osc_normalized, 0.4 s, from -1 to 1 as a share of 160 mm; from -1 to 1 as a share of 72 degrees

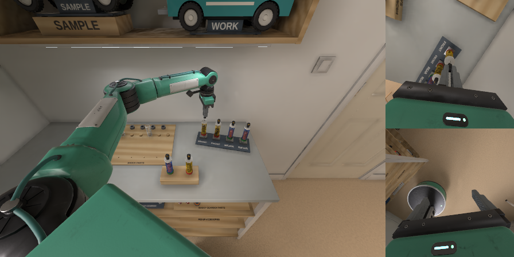R 413 -428 145, 0 0 -100, 0 -100 0, 110. L 721 316 187, 0 0 -100, 73 68 0, 7. Base. Head 31 41. Camera 127 42 656, 64 38 -66, 51 -86 0

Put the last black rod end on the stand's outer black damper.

[0.000, 0.000, 0.000, 0.000, 0.000, 0.000, -1.00, 0.000, 0.007, -0.005, 0.000, 0.000, 0.000, 1.00, 0.000, 0.000, 0.000, 0.000, 0.000]
